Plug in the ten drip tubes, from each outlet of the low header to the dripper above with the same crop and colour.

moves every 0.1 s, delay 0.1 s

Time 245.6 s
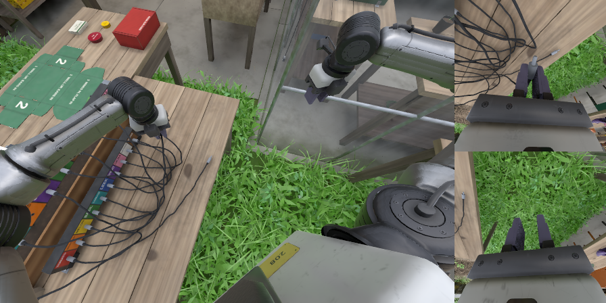C569 R568604334500600500597500526025e642561299 L440622309500600500594500535012e400564239 E465569

L461499457500484500500
L461499457500484500500
L461499458500484500500
L462499458499484500500e476495452
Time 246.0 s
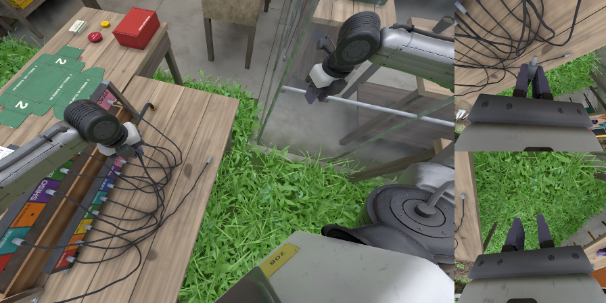C569 R568604334500600500597500526025e642561299 L424621292500600501583500556012e386563220 E465569

L462499458499484500500
L461499458499484500500
L461499458500484500500
L461499458500484500500
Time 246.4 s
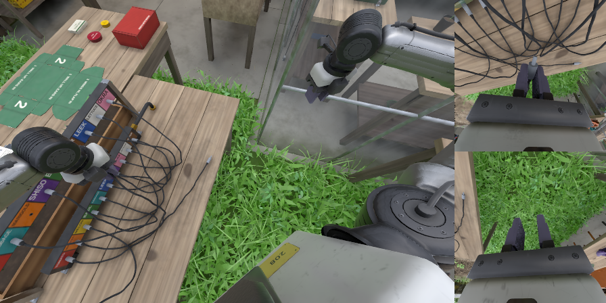C569 R568603334500600500597500526025e642561299 L408620274500600500568500574012e378561199 E465569

L461500458499485500500e491499449
L461501458499484500500e494499449
L461503460500484500500e497500451
L460507461500484500500
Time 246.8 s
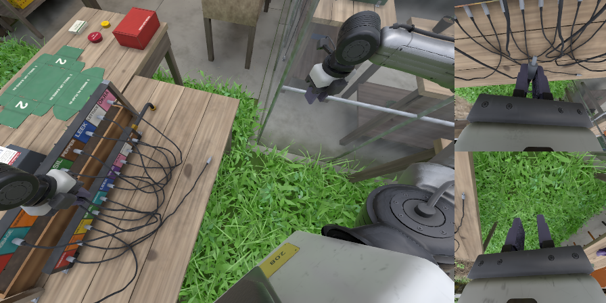C569 R568604334500600500597500526025e642561299 L392621257500600500549500587012e376563178 E465569

L458512464500484500500
L458517470499485501500
L461519481499489501500
L464518492500493500500
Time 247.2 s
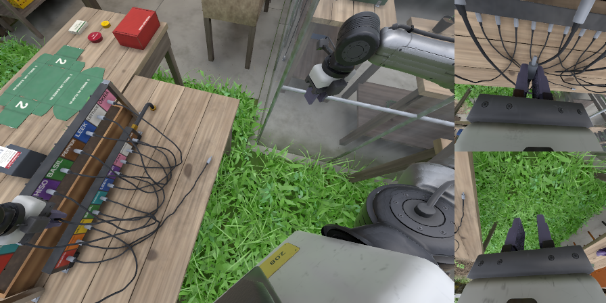C569 R568604334500600500597500526025e642561299 L375628245500600500530500595012e376566165 E465569

L469515500
L476511504
L487507504500500501500
hold
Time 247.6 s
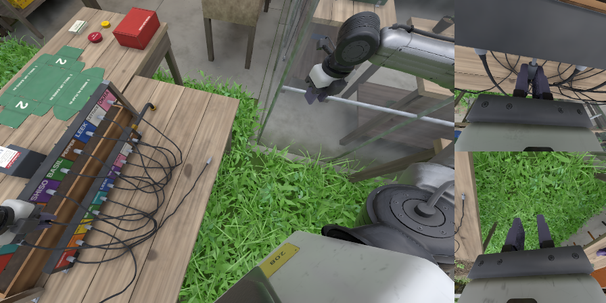C569 R568604334500600500597500526025e642561299 L365633245500600500528500596012e376568166 E465569

hold
hold
L495499501
L490498503
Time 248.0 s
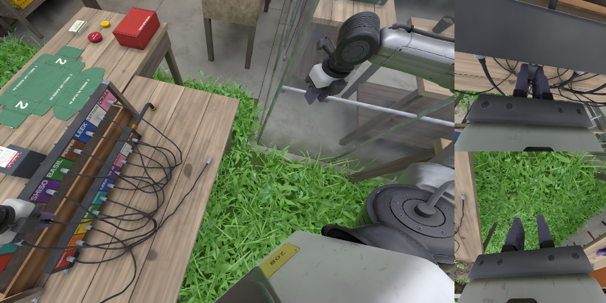C569 R568604334500600500597500526025e642561299 L364633245500600500528500596012e376568167 E465569

L487499504e499497507
L485499504
L483498505
L480496505
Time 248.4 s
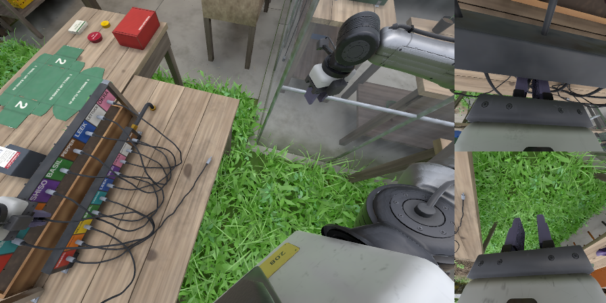C569 R568604334500600500597500526025e641561299 L360632247501600499528500596012e375567170 E465569

L480495505501500502500
L481495505501499503500
L480494505
L481495505
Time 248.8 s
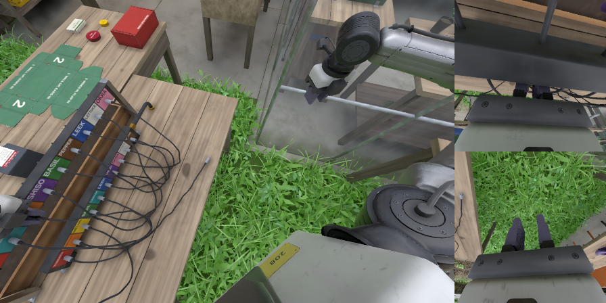C569 R569603334500600500597500526025e641561299 L358632247503600499528501596012e375567171 E465569

L491497502
L500499499502500503500
L502499499
L502499499
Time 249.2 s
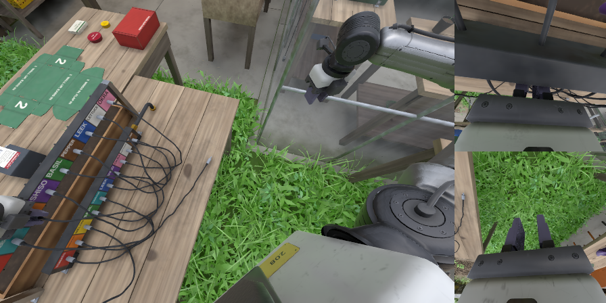C569 R568604334500600500597500526025e642561299 L359633247501600500528500596012e376567169 E465569

hold
hold
L502499499500500501513
hold
hold
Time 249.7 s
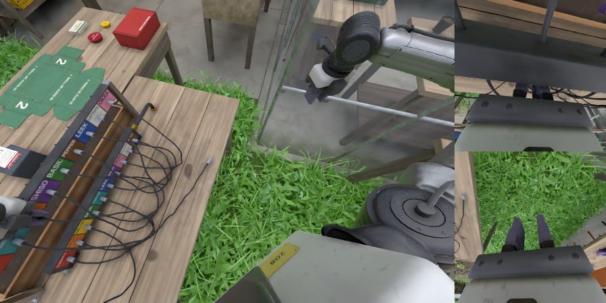C569 R568604334500600500597500526025e642561299 L359633247500600500528500596012e376567169 E465569

hold
hold
hold
hold
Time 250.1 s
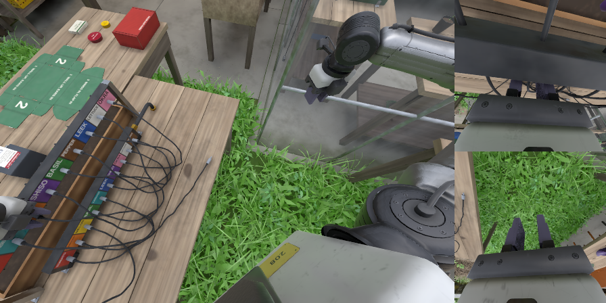C569 R568604334500600500597500526025e642561299 L359632247500600500528500596025e376567169 E465569

hold
L506489498
L514479497
L527472499500502500500
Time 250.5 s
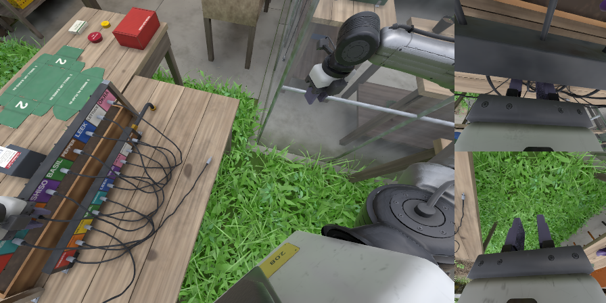C569 R568604334500600500597500526025e642561299 L361630246500600500528500596025e376566167 E465569

L539474505500505499500e501488498
L543482521500511499500
L541493535499516500500
L540499545499518500500
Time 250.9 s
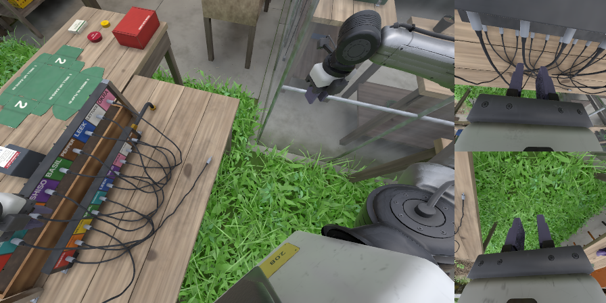C569 R568603334500600500597500526025e642561299 L376620251500600500538500593025e376562173 E465569

L540501546500518500500
L540502544500519499500e504499550
L541502541500519499500e506499547
L544504539501519500500e509498547
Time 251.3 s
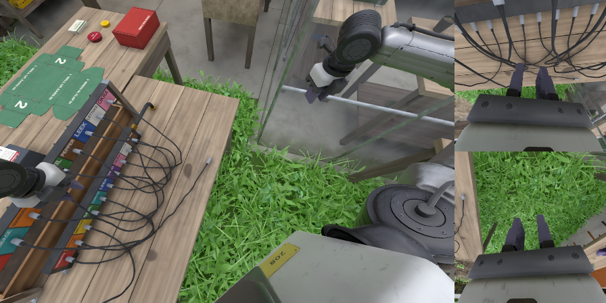C569 R568603334500600500597500526025e642561299 L392621270500600499561500579025e377562193 E465569

L548507535501520500500
L550509530500520500500
L551511526500519500500
L553513523500519500500
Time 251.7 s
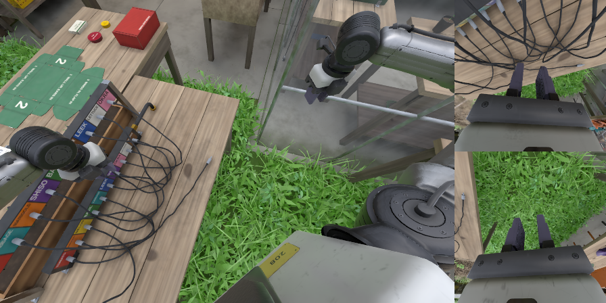C569 R568603334500600500597500526025e642561299 L412624283500600500581500559025e382564211 E465569

L554514520500519500500e518507539
L554515518500519499500e520506538
L554515517500518499500
L554515517500518500500
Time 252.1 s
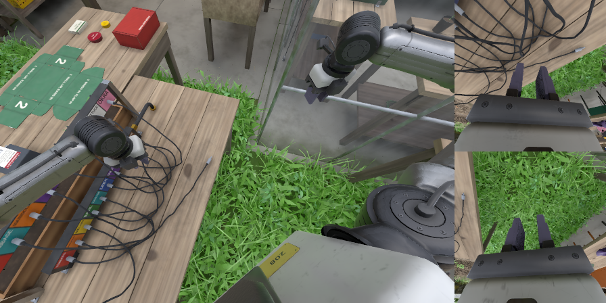C569 R568603334500600500597500526025e642561299 L434630292500600500594500535025e391567228 E465569

L555515517501519500500
L554516518501519500500
L553518517500519500500e535512536
L549522516500519500500e536513533
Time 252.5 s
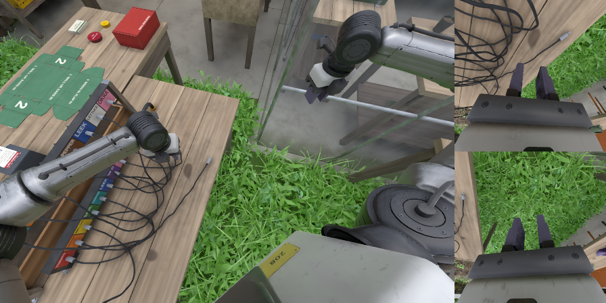C569 R568603334500600500597500526025e642560299 L457636299500600500600500509025e404572243 E465569

L544528514500520499500e534515528
L535537511500520500500e530523521
L527542508500520500500e527527515
L517549505501520500500e522529509
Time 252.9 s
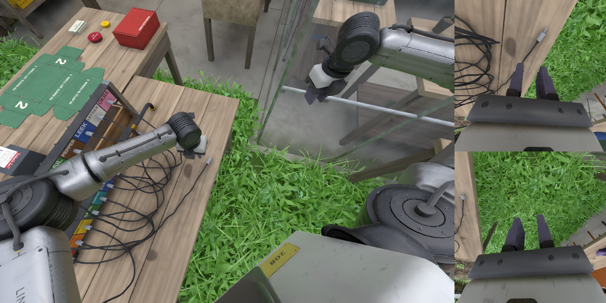C569 R568603334500600500597500526025e642561299 L474649304500600499598500481025e417581253 E465569

L509552503501519500500e517528504
L503547500500516500500
L501535500500512500500
L499519500
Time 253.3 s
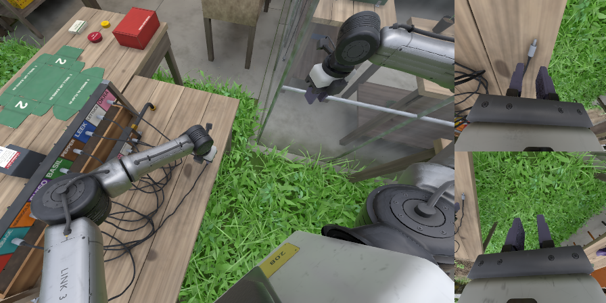C569 R568603334500600500597500526025e642561299 L477669305500600499590500457025e423592254 E465569

hold
L499500500
hold
L500502500
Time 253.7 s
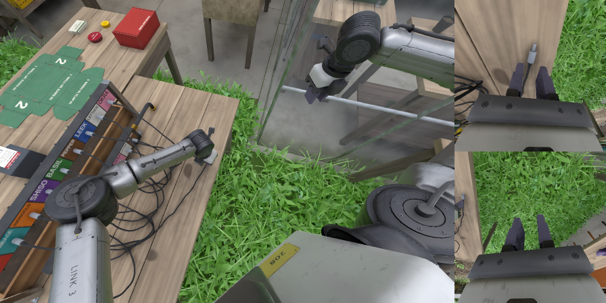C569 R568603334500600500597500526025e642561299 L477672305500600500589500454025e423593254 E465569

L500511500500501500500
L500521499500502500500
L501527498
L500526499
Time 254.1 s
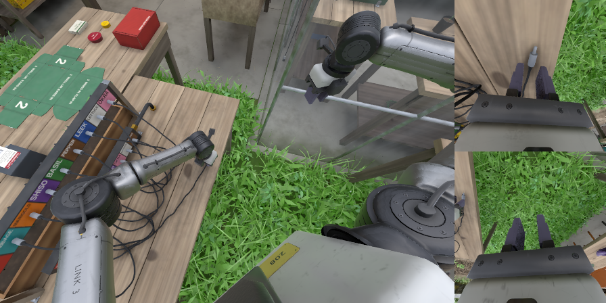C569 R568603334500600500597500526025e642561299 L477678305500600500588500452025e425597253 E465569

L500516500
hold
L500500500
L499500500500500500475
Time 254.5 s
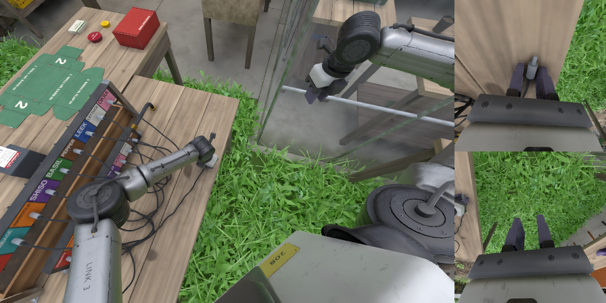C569 R568603334500600500597500526025e642561299 L477683305500600500588500452025e427600253 E465569

hold
L500500500
hold
hold
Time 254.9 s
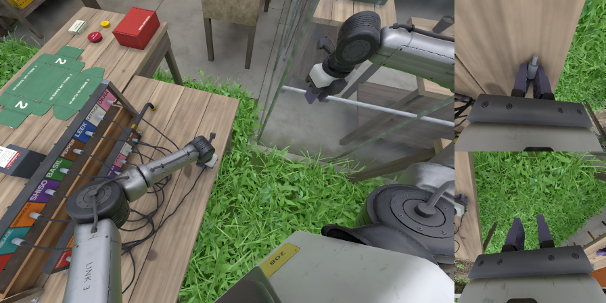C569 R568603334500600500597500526025e642561299 L477683305500600500588500452013e427600253 E465569

hold
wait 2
L500488500e496490502
L498475501500499499500e490483501
L491461503500495500500e484475500
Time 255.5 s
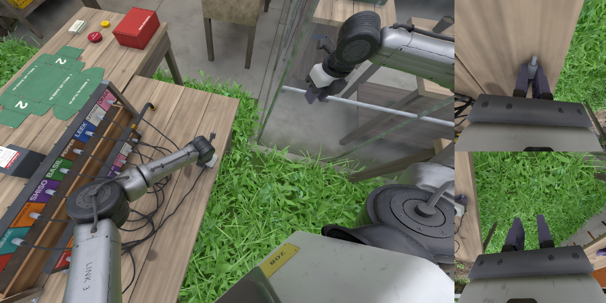C569 R568603334500600500597500526025e642561299 L477680305500600500588500452012e425597253 E465569

L485453505500490500500e480471498
L481448506500487500500e479469497
L478448506500486500500e479469495
L477448506500485500500e480468494
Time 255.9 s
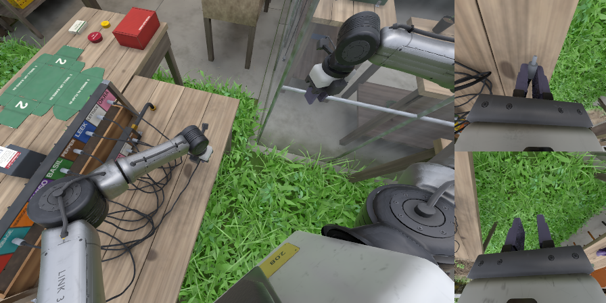C569 R568604334500600500597500526025e642561299 L471661307500600500594500466012e416584252 E465569

L478448506500485500500
L477448505499485500500
L475450502499485500500
L471454495500483500500
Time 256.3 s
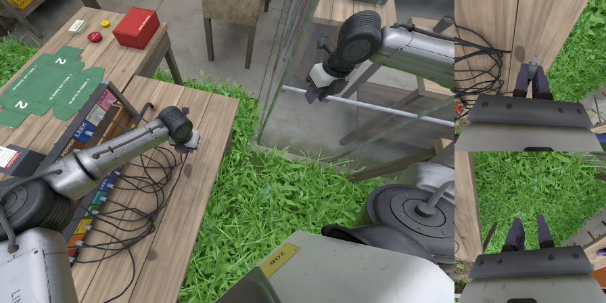C569 R568603334500600500597500526025e642561299 L461639309500600500599500486012e409572248 E465569

L467458486500482500500e473472477
L463468476500482500500
L462477468499482500500
L462488461499483500500
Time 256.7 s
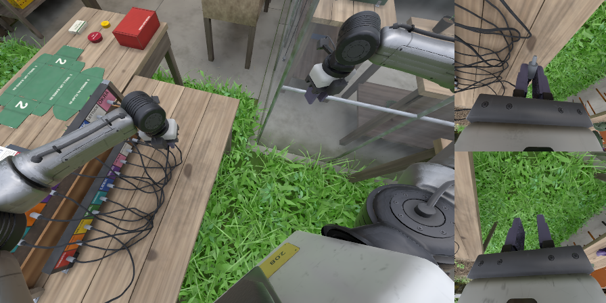C569 R568604334500600500597500526025e642561299 L447624302500600501599500512012e397563236 E465569

L463494457499484500500
L464499455500485500500e471496452
L464500456500485500500e474495450
L464500456499485500500e476496447
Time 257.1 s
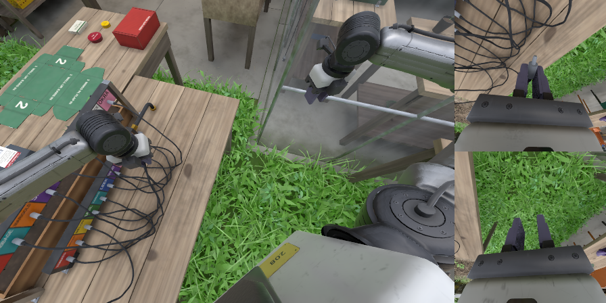C569 R568604334500600500597500526025e642561299 L432622284500600501594500534012e384561216 E465569

L464500455499485500500e480500446
L464499456500485500500e483498443
Re500501500 L464500456500485500500
L464498456499486500500
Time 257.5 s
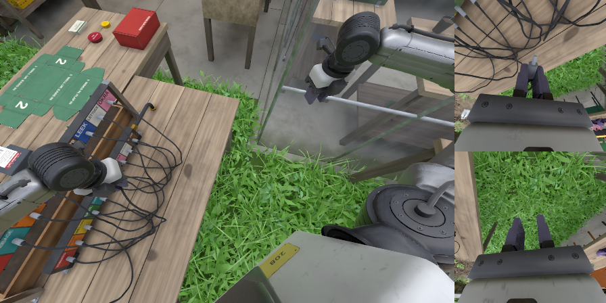C569 R568603334500600500597500526025e642561299 L417621266500600501584500554012e377560193 E465569

L464499456499486500500
L464501455499485500500
L464500455500485500500
L464499456500485500500
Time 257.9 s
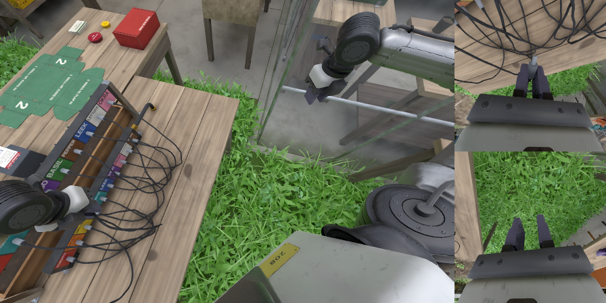C569 R568604334500600500597500526025e642561299 L402621248500600500571500570012e376562168 E465569

L464499456500486500500
L464500456499485500500
L463501456499485500500
L462503458500485500500
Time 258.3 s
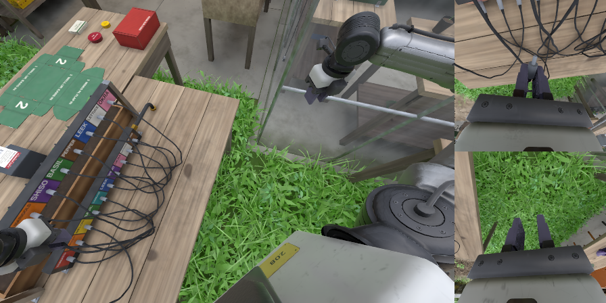C569 R568604334500600500597500526025e642561299 L388621229501600500555500584012e381564146 E465569

L461506459500485501500
L460512464500485501500
L459517470500486500500
L460519481499490500500
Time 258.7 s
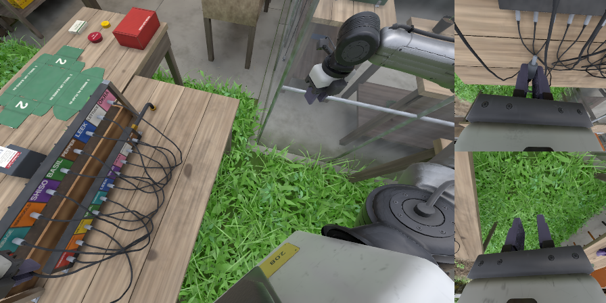C569 R568604334500600500597500526025e642561299 L371625213500600501536499593012e386566133 E465569

L463518492499494500500
L470515501500497501500
L477512504
L487507503
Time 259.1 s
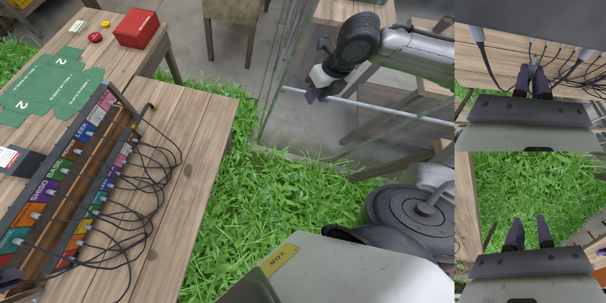C569 R568604334500600500597500526025e642561299 L357632210500600500528500596012e385567136 E465569

L495502502500500500500
hold
hold
hold
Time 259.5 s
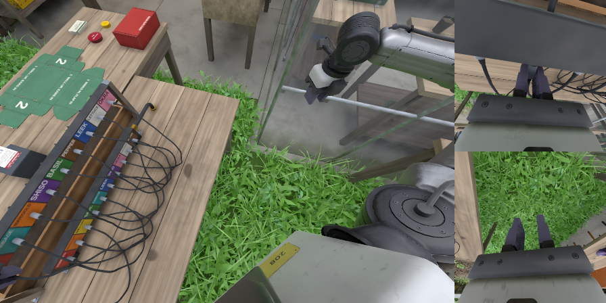C569 R568604334500600500597500526025e642561299 L355633211500600500527500596012e384567137 E465569

hold
hold
hold
hold
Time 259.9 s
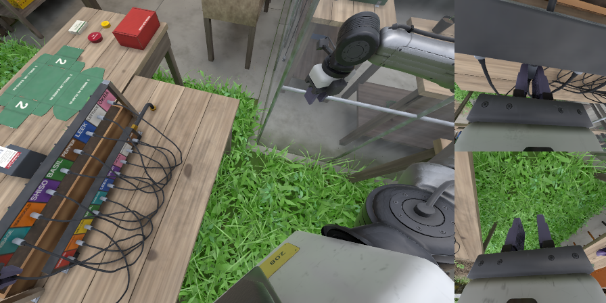C569 R568604334500600500597500526025e642561299 L355633211500600500528500596012e384567137 E465569

hold
hold
hold
L496499501
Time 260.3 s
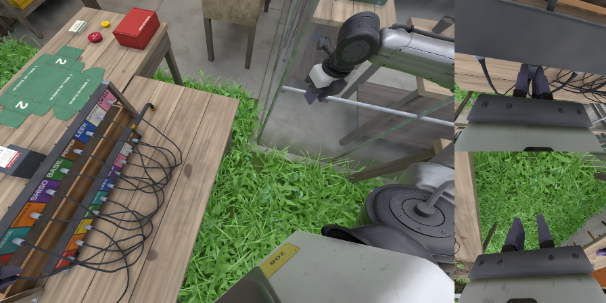C569 R568604334500600500597500526025e642561299 L355633211500600500528500596012e384567137 E465569

L492499502
L488499503
L486499504
L483498504e495497510
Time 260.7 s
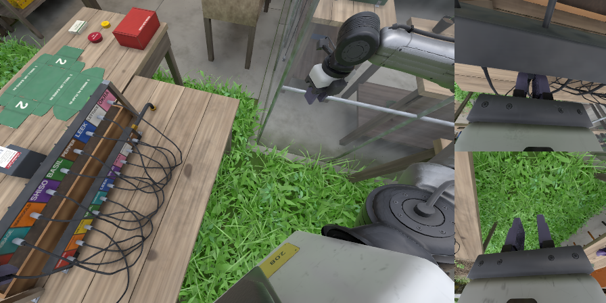C569 R568604334500600500597500526025e642561299 L351632212501600500528500596012e383567140 E465569

L480496506500500502500e495497511
L480496505e495497508
L482495505
L481494505
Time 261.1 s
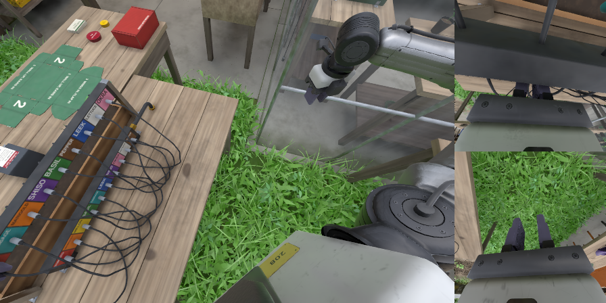C569 R569603334500600500597500526025e641561299 L348632213502600499528501596012e381566143 E465569

L482495505
L492497502
L501499499502500504500
L503499499
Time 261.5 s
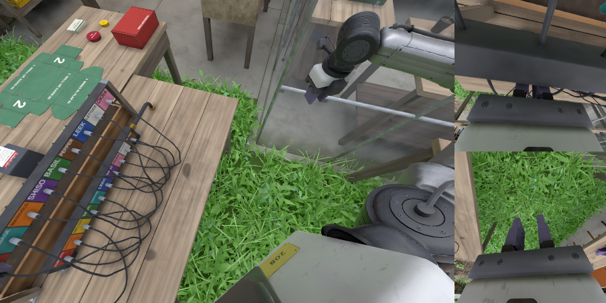C569 R568604334500600500597500526025e642561299 L349632212501600499528500596012e382566141 E465569

hold
hold
L502499500500500500500
L503499500500500500513
hold
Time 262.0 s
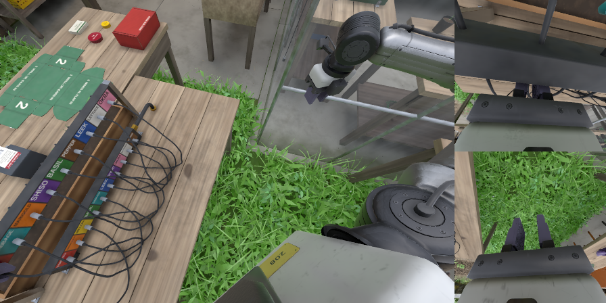C569 R568604334500600500597500526025e642561299 L349633212500600500528500596012e383567141 E465569

hold
L503498499
hold
hold
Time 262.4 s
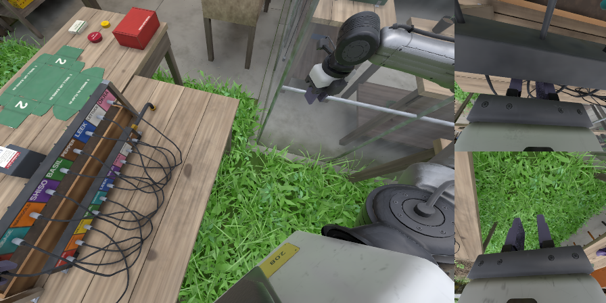C569 R568604334500600500597500526025e642561299 L350632212500600500528500596025e383566140 E465569

hold
hold
L506490498
L514479496500500500535
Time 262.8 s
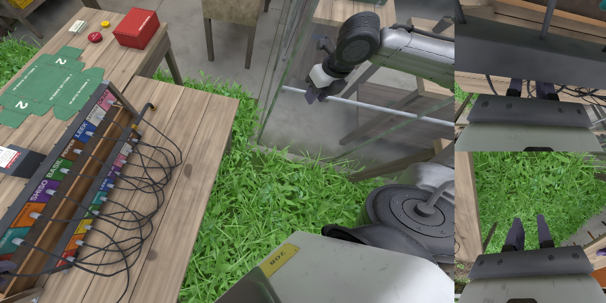C569 R568604334500600500597500526025e642561299 L350631212500600500528500596025e383566139 E465569

L525471489
L534470482
L537471471
L535473463
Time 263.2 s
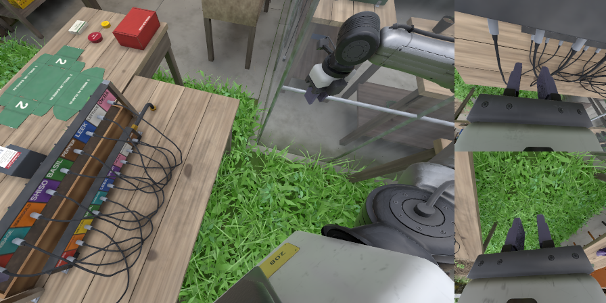C569 R568604334500600500597500526025e642561299 L363619205499600500528500596039e389566128 E465569

L533475458e532509456
L532476457
L532476457
L531477458
